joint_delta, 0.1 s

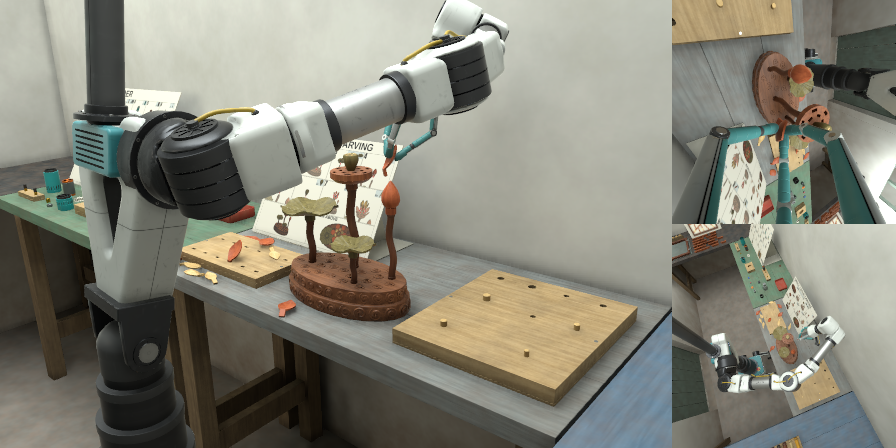R joints 113 22 -98 53 -51 111 75, 576 -46 294, -44 22 -87, -68 55 48, 3, tips 0 -15 198, 4 1 199, -3 2 200. Torso joints 249. Base. Camera -327 -885 543, 63 71 -31, 74 -67 -4

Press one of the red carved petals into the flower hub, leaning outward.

R517499474493601539454509t500511497i482491491m518489491
